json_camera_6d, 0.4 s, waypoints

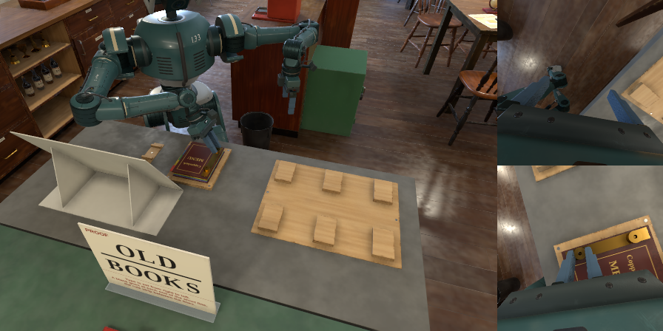R -120 -65 1216, 44 77 46, -38 62 -69, 20. L 151 -242 1284, -1 73 68, 10 68 -73, 110. Base. Camera 820, 1 -74 -67
{"right": {"position": [-0.120, -0.065, 1.216], "rotation": [0.818, -0.129, -0.561, -0.375, 0.619, -0.690], "gripper": 0.020}, "left": {"position": [0.151, -0.242, 1.284], "rotation": [0.995, -0.061, 0.076, 0.097, 0.676, -0.731], "gripper": 0.110}, "base": [0.000, 0.000, 0.000]}

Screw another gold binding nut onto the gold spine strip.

{"right": {"position": [-0.121, -0.065, 1.217], "rotation": [0.819, -0.127, -0.559, -0.375, 0.618, -0.691], "gripper": 0.031}, "left": {"position": [0.151, -0.242, 1.284], "rotation": [0.995, -0.061, 0.076, 0.097, 0.676, -0.730], "gripper": 0.110}, "base": [0.000, 0.000, 0.000]}
